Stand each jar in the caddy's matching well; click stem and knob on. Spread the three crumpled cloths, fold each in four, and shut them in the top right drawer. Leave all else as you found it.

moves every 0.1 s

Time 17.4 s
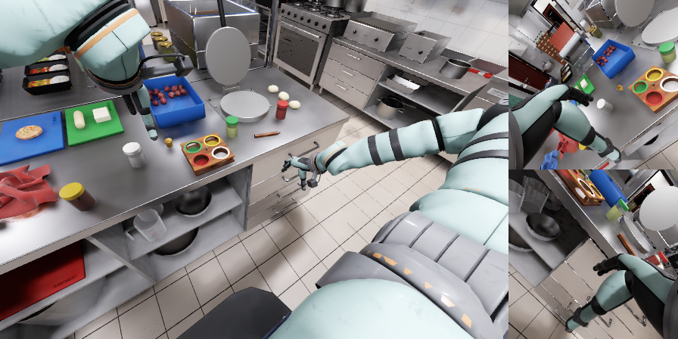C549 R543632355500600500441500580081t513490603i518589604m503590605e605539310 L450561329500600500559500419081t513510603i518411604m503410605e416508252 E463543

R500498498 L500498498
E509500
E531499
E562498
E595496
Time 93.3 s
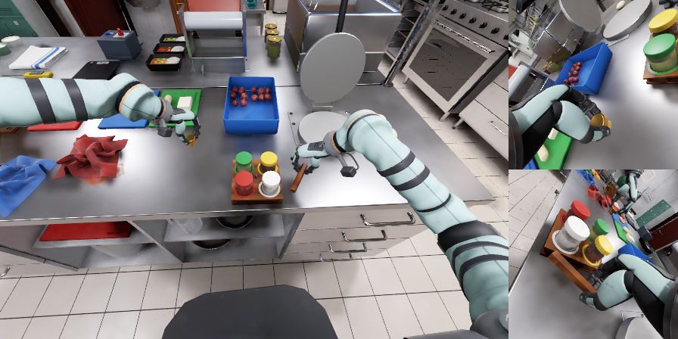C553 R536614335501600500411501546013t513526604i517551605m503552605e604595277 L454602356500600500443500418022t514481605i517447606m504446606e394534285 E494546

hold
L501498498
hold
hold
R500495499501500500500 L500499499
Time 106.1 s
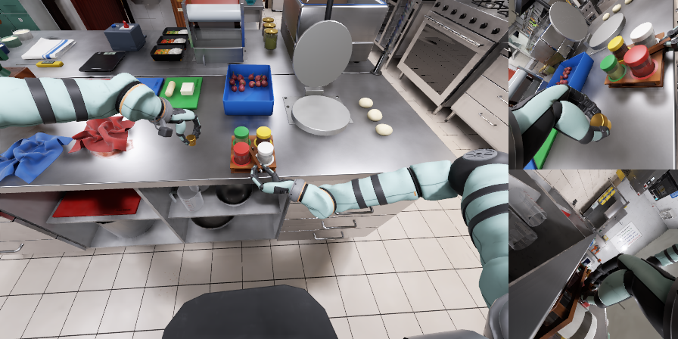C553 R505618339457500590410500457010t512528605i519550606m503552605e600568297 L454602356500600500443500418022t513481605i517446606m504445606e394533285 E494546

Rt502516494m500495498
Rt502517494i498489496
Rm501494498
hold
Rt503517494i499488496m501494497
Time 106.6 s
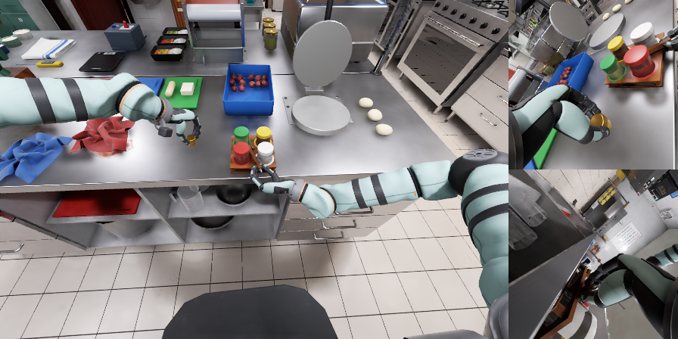C553 R505618339457500590410500457010t512529605i518550606m503552606e600568297 L454602356500600500443500418022t513481605i517446606m504445606e394533285 E494546

Rm500493497
R500497499499500500500
R500495499497500499500
R500493499496501498500
R500491500494501497500
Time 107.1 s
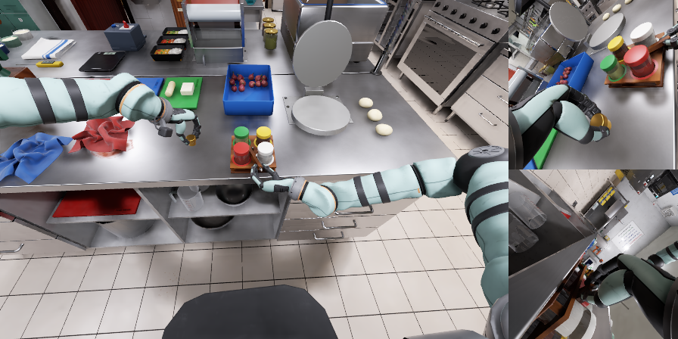C553 R505617339457506590410500457010t513529605i518550606m503552605e601567297 L454602356500600500443500418022t513481605i517446606m504445606e394533285 E494546

R499488500492500496500
R499487500491499496500e501479504
R500487500491500496500t502515495i499490497m501495498e500478504 Lt500488497
R499487500490500497500t501513496i499492497
R499487501489501498500
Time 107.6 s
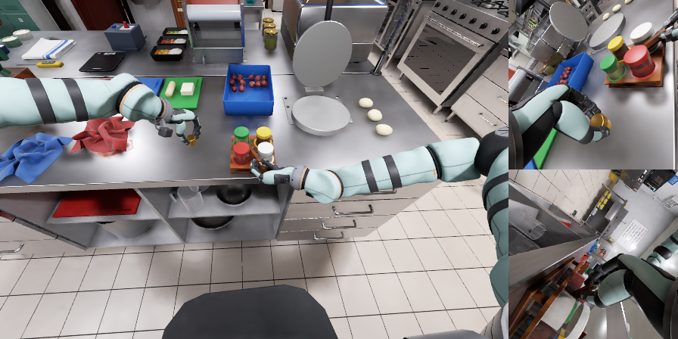C553 R505612340458522588410499457010t513528605i518550606m503552605e602556299 L454602356500600500443500418022t513480605i517446606m504445606e395533285 E494546

R499488501488501500500
R498487501488502501500
R498487502488503501500
R498488502488503501500
R498488503488502501500t502514495i499491497
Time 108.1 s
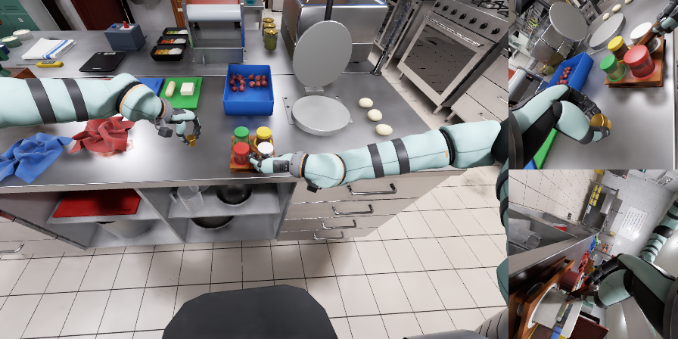C553 R504606341461544581408487463010t513528605i518550606m503552605e602549299 L454602356500600500443500418022t513480605i517446606m504445606e394533285 E494546

R498487503488503501500
R498488503488504501500t502515495
R497488504489504501500i499490497
R497489504489504501500
R497489504488504501500i499490496
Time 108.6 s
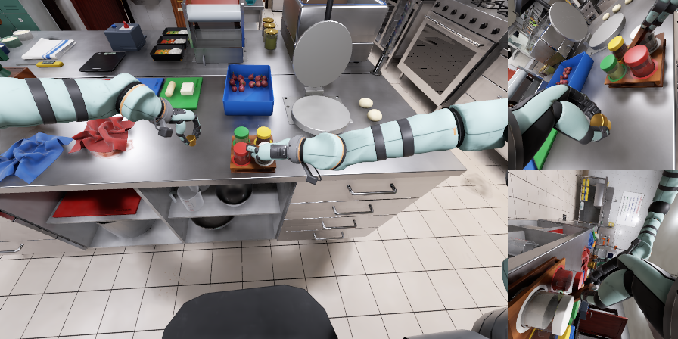C553 R503601344466561572406478474010t513528605i518550606m503552605e600541300 L454602356500600500443500418022t513480605i517446606m504445606e395533285 E494546

R497489504488504500500t501516495
R497489505489504500500i499489496m500494497
R497489505489505500500
R497490505489505500500
R497490505489505499500t502517494
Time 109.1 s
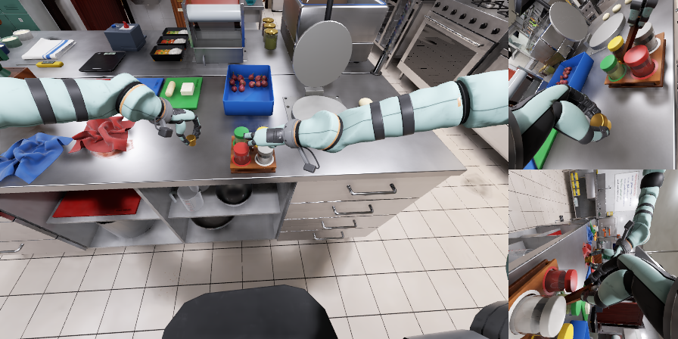C553 R502597347471575560404474487010t512528605i518549606m503552605e595532301 L454602356500600500443500418022t513480605i517446606m504445606e395533285 E494546

R497490506489505499500i499490496
R497490506489505499500
R497491506489506499500
R498492506489506499500
R498493506489506499500
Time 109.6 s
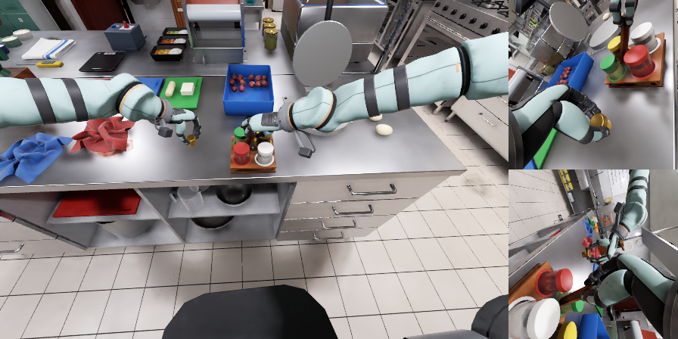C553 R500593350478587545403474503010t512528605i518549605m503552605e588521302 L454602356500600500443500418022t513480605i517446606m504445606e395533285 E494546

R499493506489506498500
R499493506490506498500
R499494506490506498500 Lt499488497
R500495506489507497500
R500495507490507497500
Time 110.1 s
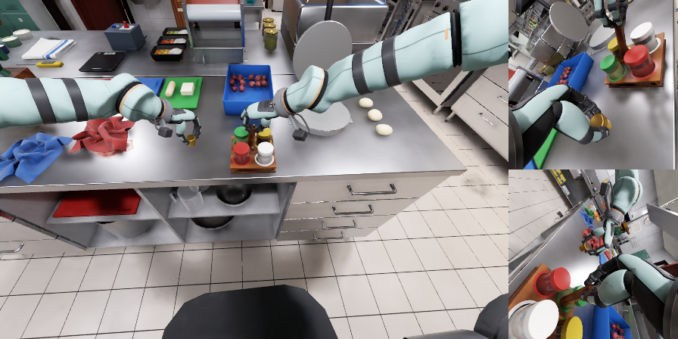C553 R500591354487595528404481519010t512529605i518549605m503552605e578513302 L454602356500600500443500418022t513481605i517446606m504445606e395533285 E494546

R500495507490506497500
R500496506490506497500t503517493
R499496507491507497500e479494501
R499496507491507496500e479497502
R499497507490507496500e478498502
